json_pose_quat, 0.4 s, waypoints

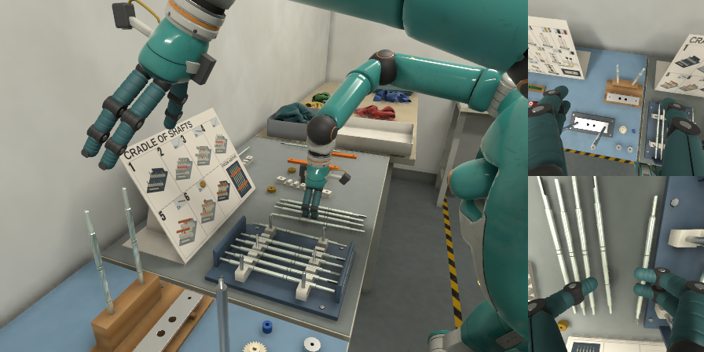R 486 -68 58, 3 -6 -100, -3 100 -6, 45, tips 0 -32 131, 12 30 131, -12 30 131. L 613 406 409, 51 10 -86, 10 -99 -5, 126, tips 0 75 146, 12 -74 146, -12 -74 146. Base. Camera 314 739 554, 33 -84 -43, -93 -37 1
{"right": {"position": [0.486, -0.068, 0.058], "rotation": [0.012, -0.016, 0.999, -0.032], "gripper": 0.045, "thumb": [0.000, -0.032, 0.131], "index": [0.012, 0.030, 0.131], "middle": [-0.012, 0.030, 0.131]}, "left": {"position": [0.613, 0.406, 0.409], "rotation": [0.038, -0.963, -0.042, -0.264], "gripper": 0.126, "thumb": [0.000, 0.075, 0.146], "index": [0.012, -0.074, 0.146], "middle": [-0.012, -0.074, 0.146]}, "base": [0.000, 0.000, 0.000]}

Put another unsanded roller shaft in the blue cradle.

{"right": {"position": [0.478, -0.091, 0.058], "rotation": [0.008, -0.026, 0.996, -0.089], "gripper": 0.028, "thumb": [0.000, -0.024, 0.129], "index": [0.012, 0.018, 0.131], "middle": [-0.012, 0.019, 0.130]}, "left": {"position": [0.613, 0.405, 0.410], "rotation": [0.036, -0.965, -0.043, -0.257], "middle": [-0.012, -0.074, 0.147]}}
